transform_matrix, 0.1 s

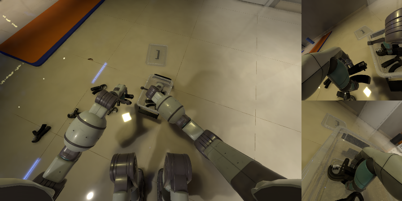R 739 -65 56, 1 0 -100, 81 -58 1, 53, tips 21 18 153, 30 88 154, 7 94 154. L 620 197 228, 0 0 -100, -100 0 0, 52, tips 22 -16 153, 30 -88 154, 6 -88 154. Base. Head 0 69. Camera 322 0 917, 36 0 -93, 0 -100 0
right matrix: 0.581 0.814 0.010 0.739 0.814 -0.581 -0.002 -0.065 0.004 0.009 -1.000 0.056; gripper: 0.053; thumb: 0.021 0.018 0.153; index: 0.030 0.088 0.154; middle: 0.007 0.094 0.154
left matrix: -0.001 -1.000 -0.002 0.620 -1.000 0.001 -0.003 0.197 0.003 0.002 -1.000 0.228; gripper: 0.052; thumb: 0.022 -0.016 0.153; index: 0.030 -0.088 0.154; middle: 0.006 -0.088 0.154
base: 0.000 0.000 0.000
head: 0.001 1.199

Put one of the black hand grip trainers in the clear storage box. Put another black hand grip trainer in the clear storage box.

right matrix: 0.580 0.815 0.010 0.739 0.815 -0.580 -0.001 -0.065 0.006 0.009 -1.000 0.059; thumb: 0.021 0.017 0.153; index: 0.030 0.089 0.154; middle: 0.007 0.095 0.154
left matrix: -0.001 -1.000 -0.002 0.620 -1.000 0.001 -0.002 0.197 0.002 0.002 -1.000 0.229; gripper: 0.037; thumb: 0.024 -0.042 0.149; index: 0.030 -0.071 0.150; middle: 0.006 -0.079 0.151
head: 0.004 1.198
